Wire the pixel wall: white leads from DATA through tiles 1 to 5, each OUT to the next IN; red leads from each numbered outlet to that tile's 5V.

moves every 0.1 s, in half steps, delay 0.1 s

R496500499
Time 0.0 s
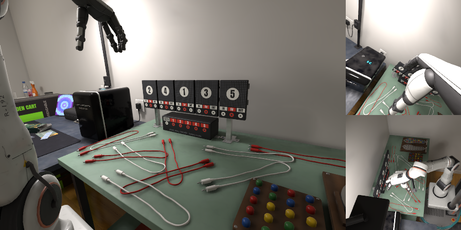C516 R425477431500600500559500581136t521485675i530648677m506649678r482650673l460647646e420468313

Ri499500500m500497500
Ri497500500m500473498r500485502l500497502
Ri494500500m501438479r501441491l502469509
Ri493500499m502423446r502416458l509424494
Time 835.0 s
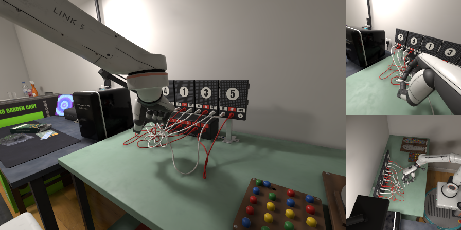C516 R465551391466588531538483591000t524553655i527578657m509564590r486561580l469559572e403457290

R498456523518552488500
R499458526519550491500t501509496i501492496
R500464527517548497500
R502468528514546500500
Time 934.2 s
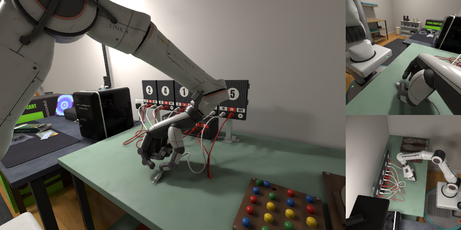C516 R480574356478585452409500541003t524549654i526585656m509562605r486557593l470556585e450475324

R500530493500510500500
R499532494501508498500
R498526496501506498500
R498516499
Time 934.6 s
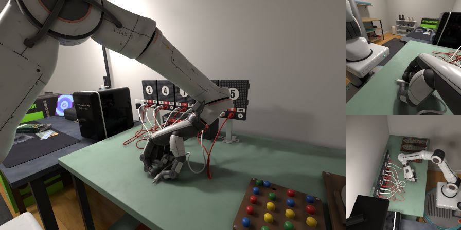C516 R480580355475585453412500547003t525549654i526585656m509562605r486557594l470556585e452476324

hold
Rt499499501i499500501
Rt498499502
hold
Rt499501501i500499501
Rt499504501i500496501
hold
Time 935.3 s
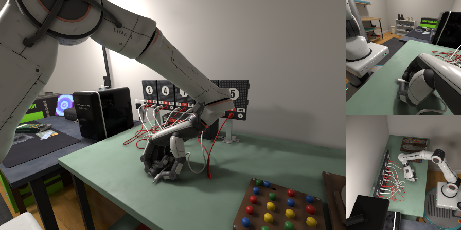C516 R481580355475585454412500547002t525550654i526584656m509562605r486557594l470556585e452476324

Ri500496501
Rt498498500i500499500
Rt499501499i501498499m500500499r500500499l500500499
Rt499504498i501495498m500500496r500500496l501500496
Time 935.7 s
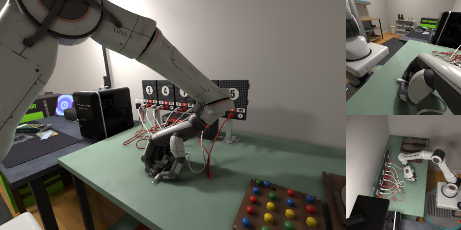C516 R481580355475585454412500548000t526552654i526581656m509562605r486557594l470556585e452476324

R497510498t499507497i501494497m500499495
Rm500500495r500500496l501501496
Ri500495498m500500495r500500496l501501496
Rm500500496r500500496
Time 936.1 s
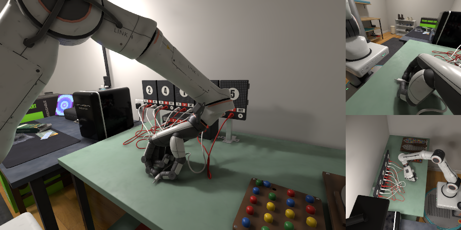C516 R481581355475585454412500548000t526553653i527579655m509561600r486557589l470556581e452476324

Rm500500496r500501496l500501497
Rm500500496r500501496l500501497
Rt499508497i501494497m500500496r500501496l500501497
Rt500513495i502490495m500500496l500501497
